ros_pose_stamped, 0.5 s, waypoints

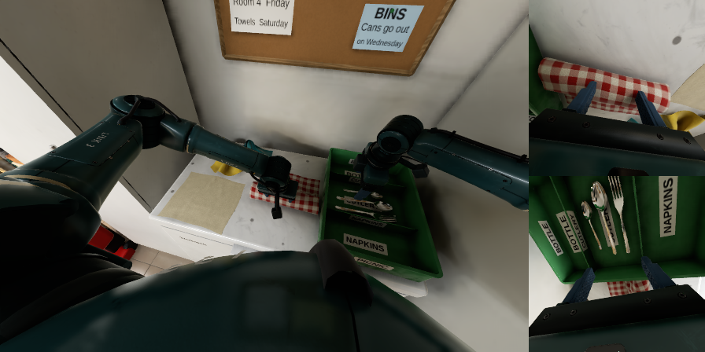R 518 -141 157, 21 -1 -98, -98 -2 -21, 83. L 459 88 65, 33 0 -94, -2 100 -1, 70. Base. Camera 103 24 582, 62 20 -75, 31 -95 0
right_pose: {position: {x: 0.5175, y: -0.1411, z: 0.1567}, orientation: {x: -0.708, y: 0.698, z: -0.080, w: 0.071}}
right_gripper: {position: 0.0834}
left_pose: {position: {x: 0.4592, y: 0.0878, z: 0.0649}, orientation: {x: -0.012, y: 0.986, z: -0.001, w: 0.169}}
left_gripper: {position: 0.0703}
base: {forward: 0.0000, left: 0.0000, turn_left: 0.000}

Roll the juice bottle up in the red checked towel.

right_pose: {position: {x: 0.5175, y: -0.1411, z: 0.1567}, orientation: {x: -0.708, y: 0.698, z: -0.081, w: 0.072}}
left_pose: {position: {x: 0.4692, y: 0.0883, z: 0.0680}, orientation: {x: -0.019, y: 0.986, z: 0.000, w: 0.166}}
base: {forward: -0.0005, left: -0.0004, turn_left: 0.000}
